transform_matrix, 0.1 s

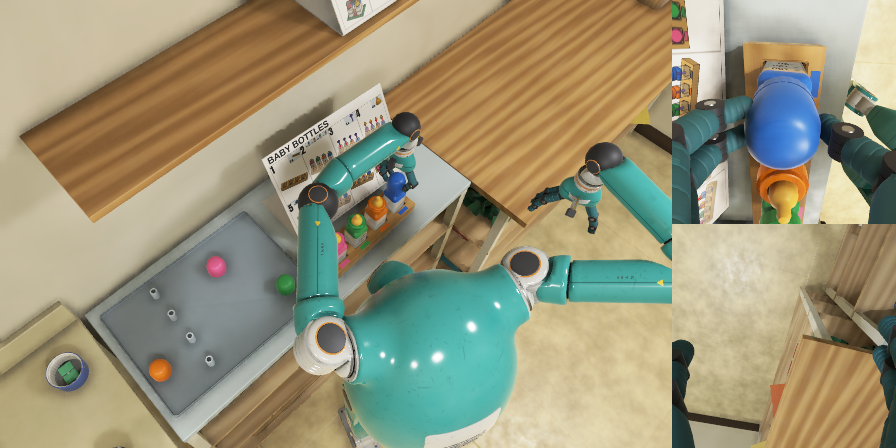R 150 -429 281, 0 0 -100, 75 66 0, 126, tips 0 -75 146, 12 74 147, -12 74 147. L 454 -134 151, -2 -1 -100, -91 -41 2, 42, tips 0 30 145, 12 -28 146, -12 -30 146. Base. Camera -305 346 1453, 46 -18 -87, -34 -94 2
right matrix: -0.661 0.750 0.004 0.150 0.750 0.661 -0.004 -0.429 -0.006 0.000 -1.000 0.281; gripper: 0.126; thumb: 0.000 -0.075 0.146; index: 0.012 0.074 0.147; middle: -0.012 0.074 0.147
left matrix: 0.414 -0.910 -0.018 0.454 -0.910 -0.413 -0.014 -0.134 0.005 0.022 -1.000 0.151; gripper: 0.042; thumb: 0.000 0.030 0.145; index: 0.012 -0.028 0.146; middle: -0.012 -0.030 0.146
base: 0.000 0.000 0.000

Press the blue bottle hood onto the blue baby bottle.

right matrix: -0.661 0.750 0.004 0.151 0.750 0.661 -0.004 -0.429 -0.006 0.000 -1.000 0.281
left matrix: 0.413 -0.911 -0.026 0.454 -0.911 -0.412 -0.015 -0.134 0.003 0.030 -1.000 0.151; gripper: 0.043; thumb: 0.000 0.032 0.145; index: 0.012 -0.030 0.146; middle: -0.012 -0.031 0.146
